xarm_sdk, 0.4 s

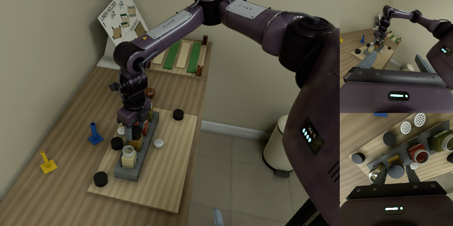R 449 -362 130, -1 0 -100, -69 -72 0, 53. L 396 68 370, -18 -97 -16, -90 9 44, 110. Camera 473 238 805, -16 -70 -70, -99 16 7
right.set_servo_cartesian([448.7, -362.4, 129.7, 179.9, 0.4, -43.7])
right.set_gripper_position(413)
left.set_servo_cartesian([395.7, 67.8, 370.2, 110.5, -62.2, -28.6])
left.set_gripper_position(850)

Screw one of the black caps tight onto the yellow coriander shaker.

right.set_servo_cartesian([449.1, -361.8, 129.7, 179.9, 0.0, 8.5])
left.set_servo_cartesian([395.7, 67.9, 369.8, 110.5, -62.2, -28.6])
